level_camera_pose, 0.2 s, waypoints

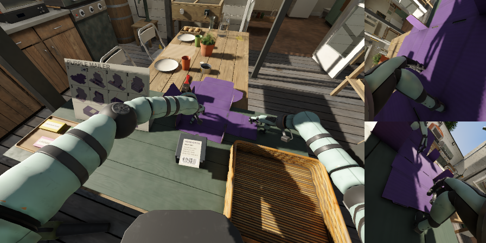R 372 569 420, -14 98 15, -68 -21 70, 28, tips 13 11 91, 13 67 91, 5 36 63. L 79 563 485, -10 99 9, -67 0 -74, 81, tips 13 9 103, 18 -86 105, 4 -90 105. Base. Head 0 45. Camera 578, 0 78 63, 100 0 0
R593642355486598515432479570028t500500500i500500500m500500500 L520641371490599509433500426081t500500500i500500500m500500500 B500500500 E500500

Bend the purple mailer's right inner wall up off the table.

R592645355486598515432479570028m500501500 L520644371489599509433500426081t501501500i500497499 E501500
